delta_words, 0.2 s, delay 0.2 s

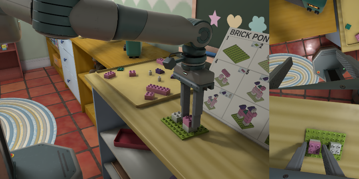R 150 400 659, 0 100 0, -40 1 92, 43. L -253 126 1428, 0 100 0, 41 0 -91, 128. Base. Camera 442, -2 41 91, 100 5 0

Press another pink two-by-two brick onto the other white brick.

R left 1 up 10 away 1 tipaway 0 L up 1 B500500500
